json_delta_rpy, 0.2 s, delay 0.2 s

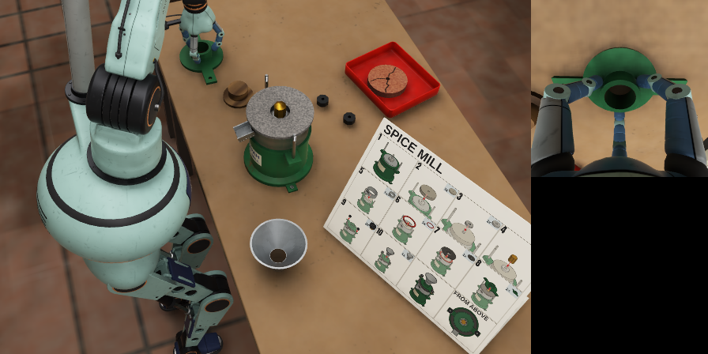R 218 398 29, 0 0 -100, 50 86 0, 57, tips 0 -36 146, 31 18 147, -32 18 147. Base. Camera -63 -894 1275, 20 54 -82, 94 -34 0

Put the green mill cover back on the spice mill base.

{"arm": {"grip": 0.26, "thumb": {"thumb_x": 0.0, "thumb_y": 14.1, "thumb_z": -6.1}, "index": {"index_x": -17.5, "index_y": -9.5, "index_z": -9.4}, "middle": {"middle_x": 16.4, "middle_y": -10.2, "middle_z": -9.9}}}
